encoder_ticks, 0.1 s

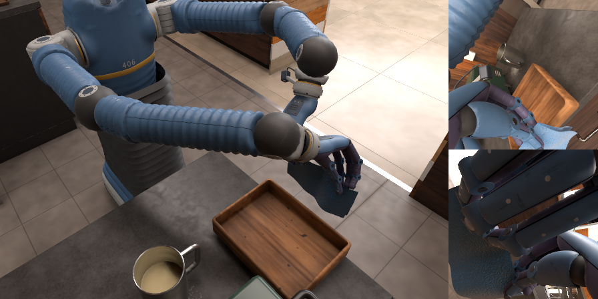R joints 108 8 -82 34 123 -58 -82, 1091 32 1064, 51 19 -84, -6 98 19, 3, tips 15 25 144, 23 43 143, 6 43 143, -11 41 137. L joints 112 19 -84 60 110 -68 -52, 969 16 1064, 29 5 -95, -6 100 3, 3, tips 14 -22 145, 23 -40 142, 6 -41 142, -11 -42 138. Torso joints 221. Camera 1292 -465 1651, -55 44 -71, 65 76 -2
3281,2136,1118,2433,3449,1386,1116,3,15,25,144,23,43,143,6,43,143,-11,41,137,3317,2269,1091,2728,3298,1270,1453,3,14,-22,145,23,-40,142,6,-41,142,-11,-42,138,221

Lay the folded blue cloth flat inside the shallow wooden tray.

3256,2141,1139,2438,3454,1397,1099,0,15,30,144,22,40,141,6,40,141,-11,42,137,3308,2264,1080,2729,3279,1267,1459,0,16,-27,146,22,-37,140,6,-39,142,-11,-43,138,221
